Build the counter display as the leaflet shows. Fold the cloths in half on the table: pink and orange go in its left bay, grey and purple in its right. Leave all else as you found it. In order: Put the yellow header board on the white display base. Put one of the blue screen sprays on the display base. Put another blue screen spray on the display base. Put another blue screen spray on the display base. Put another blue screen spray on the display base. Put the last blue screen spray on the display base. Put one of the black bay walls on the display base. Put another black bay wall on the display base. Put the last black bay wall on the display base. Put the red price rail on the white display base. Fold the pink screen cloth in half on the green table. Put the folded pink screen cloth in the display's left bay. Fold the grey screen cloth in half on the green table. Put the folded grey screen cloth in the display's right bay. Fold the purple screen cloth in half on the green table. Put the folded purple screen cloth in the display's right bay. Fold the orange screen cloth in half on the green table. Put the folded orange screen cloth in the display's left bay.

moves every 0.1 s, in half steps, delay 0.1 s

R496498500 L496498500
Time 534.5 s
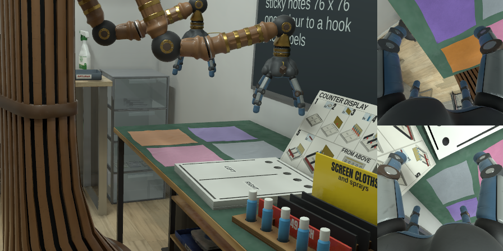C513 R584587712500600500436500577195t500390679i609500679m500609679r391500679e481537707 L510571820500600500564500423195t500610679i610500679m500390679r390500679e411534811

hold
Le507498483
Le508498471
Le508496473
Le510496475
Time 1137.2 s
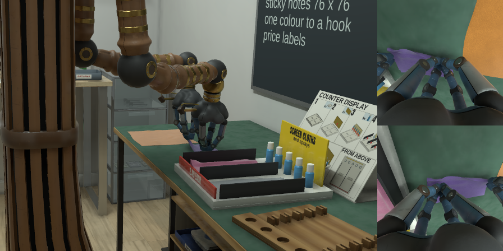C513 R521624704494598517542487590000t500492680i510501684m498508683r488499681e467545605 L506624743507598484409513540000t500511679i511502681m499494682r487501679e408545708

R498498498t500512493i481499486m502483487r518501490 L498498498
Rt500519488i470499478m502473479r529501481
Rt500519488m501472480r529501481
Rt500519488i469498479m501472480r530501481
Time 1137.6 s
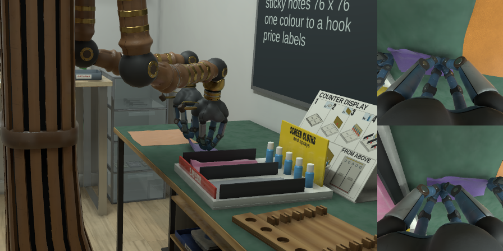C513 R521623704494598516542488590000t500493679i511502682m499509680r488499680e467545606 L506624743506598484409512540000t500512679i511502681m499494682r488502679e409545708

Rt500520487i468498477m501470479r531501479
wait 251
R498498500t500519488i469498479m501471480r530500480
R496498502502500498500t500505494i485498488m501486488r515500488
Rt500482501i513498498m501513497r489501497
R496500500502498498500t500471500i527498497m501525499r474501499
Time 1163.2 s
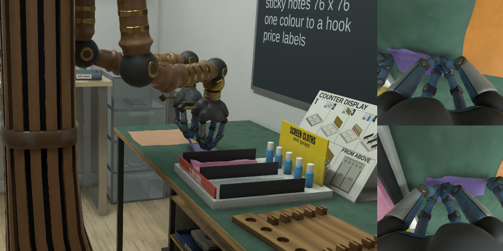C513 R521623704494598517542487590000t500492679i511502681m499509680r488499680e467545606 L506624743506598484409512540000t500512679i511502681m499494682r488502679e409545708

R494502502i527499499m501530501r473501501
R494502502502500498500t500483500r480500502
R496502500i509500501
R496502500502500498500
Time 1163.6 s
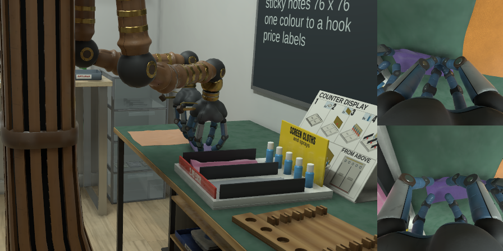C513 R520624705496598518541485590052t500464679i536500678m500535678r463500679e466545605 L506624743506598484409512540000t500512679i511502681m499494682r488502679e409545708

R494504500502500498500
R494504500502500498500
R494506500502500498500
R496506502
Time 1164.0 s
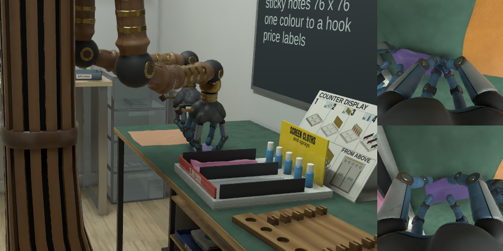C513 R519625705497598519541484590059t500461679i539500679m500539679r460500679e465545605 L506624743506598484409512540000t500512679i511502681m499494682r488502679e409545708

R496508502502500498500
R496508502
R494510500502500498500
R496510500504500498500
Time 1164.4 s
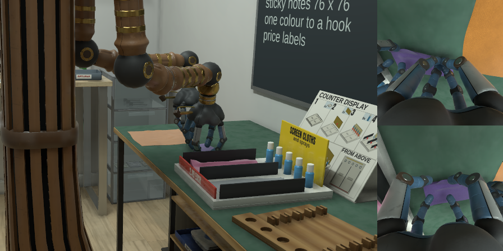C513 R518627706498598520541483590059t500461679i539500679m500539679r460500679e464545604 L506624743506598484409512540000t500512679i511502681m499494682r488502679e409545708

R496510500
R498510502
R498510502
R498510500
